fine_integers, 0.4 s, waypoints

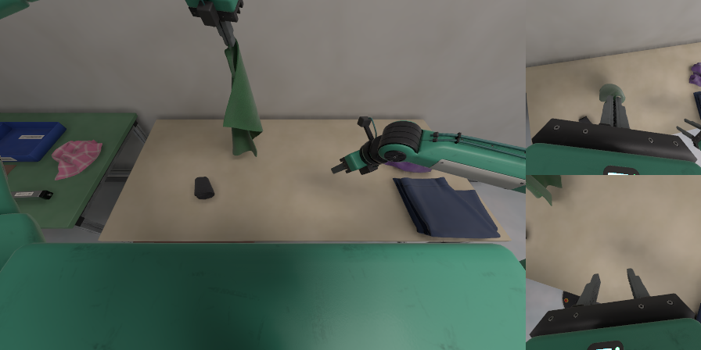R 469 -270 1060, 32 19 -93, 43 -90 -3, 51. L 677 89 1351, 42 -16 -89, -34 -94 0, 3. Base. Head 0 57. Camera 125 -1 1549, 54 0 -84, 0 -100 0
46898,-27020,106043,-29073,-6527,-5406,5061,67673,8855,135142,29326,-5171,7005,259,0,0,0,12,10000

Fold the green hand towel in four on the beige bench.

46158,-23524,108111,-28435,-6793,-6626,5061,67037,8541,135591,30376,-1344,7028,250,1,0,2,29,9993
